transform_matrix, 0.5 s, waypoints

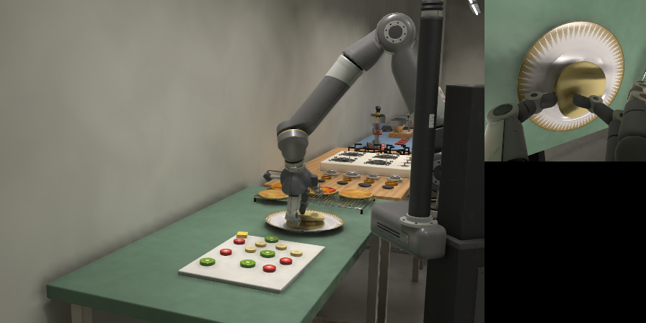R 353 295 43, 26 -22 -94, 71 -62 34, 26, tips 0 -26 159, 30 121 160, 0 23 160, -30 124 158. Base. Camera -1219 970 510, 94 -29 -17, -29 -96 1
matrix: 0.655 0.710 0.259 0.353 0.755 -0.616 -0.224 0.295 0.001 0.342 -0.940 0.043; gripper: 0.026; thumb: 0.000 -0.026 0.159; index: 0.030 0.121 0.160; middle: 0.000 0.023 0.160; ring: -0.030 0.124 0.158
base: 0.000 0.000 0.000

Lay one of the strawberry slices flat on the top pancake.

matrix: 0.655 0.710 0.258 0.335 0.756 -0.616 -0.223 0.311 0.001 0.341 -0.940 0.071; gripper: 0.031; thumb: 0.000 -0.029 0.158; index: 0.030 0.124 0.157; middle: 0.000 0.026 0.160; ring: -0.030 0.125 0.157
